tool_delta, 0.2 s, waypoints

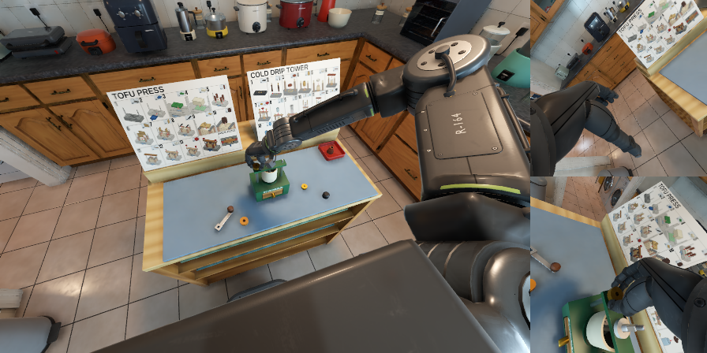R -32 495 399, 0 100 -1, -87 1 50, 18, tips 10 23 104, 19 53 105, 5 54 105, -8 36 47, -18 35 42. L -546 277 44, 0 100 0, 29 0 -96, 81, tips 13 10 103, 18 -89 104, 3 -89 105, -11 -90 102, -24 -88 86. Base. Head -17 54. Camera 1464, 0 81 58, 100 0 0

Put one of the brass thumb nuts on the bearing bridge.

R499500501499500563484t506517496i499491498m500493498r500500500l500500500 L500500500 B500500500
